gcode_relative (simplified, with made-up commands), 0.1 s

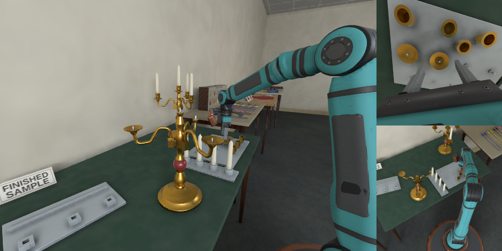R 715 -150 72, 0 0 -100, -77 64 0, 75. Base. Camera 67 605 411, 77 -58 -28, -60 -80 1

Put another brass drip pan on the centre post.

G91 G1 X-0.2 Y0.4 Z-8.7
